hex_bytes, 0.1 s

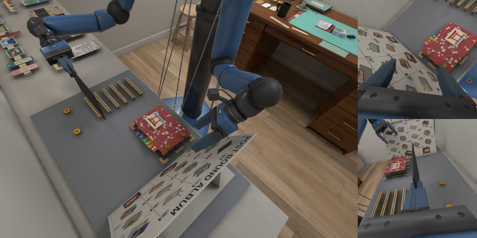R -372 493 534, 64 36 -68, -74 1 -68, 2. L 96 474 268, -63 76 -14, 18 32 93, 94. Base. Camera 670, 7 82 57, 100 -8 0

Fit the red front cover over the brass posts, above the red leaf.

85D7A98BF8487F58E9FFF800800800800800800006800800800
